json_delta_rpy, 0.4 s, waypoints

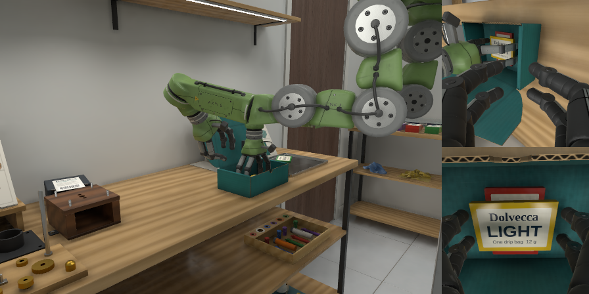R 523 20 28, 0 0 -100, -1 100 0, 109, tips 19 -63 146, 18 62 147, -18 62 147, -18 -63 147. L 513 193 160, 0 -64 -76, 0 76 -64, 30, tips 18 23 147, 18 -23 147, -18 -23 147, -18 23 147. Base. Camera -161 911 377, 68 -71 -20, -73 -69 -1

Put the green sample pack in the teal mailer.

{"right": {"position": {"x": -0.3, "y": -0.6, "z": 16.3}, "rotation": {"roll": 0.2, "pitch": 0.1, "yaw": 0.0}, "grip": 0.87, "index": {"index_x": 0.0, "index_y": 0.8, "index_z": -0.1}, "middle": {"middle_x": 0.0, "middle_y": 0.4, "middle_z": -0.1}, "ring": {"ring_x": 0.0, "ring_y": -0.2, "ring_z": 0.0}}, "left": {"position": {"x": 0.0, "y": 0.1, "z": 0.0}, "rotation": {"roll": -0.1, "pitch": 0.3, "yaw": 0.0}, "grip": 0.24, "index": {"index_x": 0.0, "index_y": 0.1, "index_z": 0.0}, "middle": {"middle_x": 0.0, "middle_y": -0.7, "middle_z": -0.7}, "ring": {"ring_x": 0.0, "ring_y": 0.3, "ring_z": 0.1}}, "base": {"forward": 0.1, "left": -0.5, "turn_left": 0.0}}
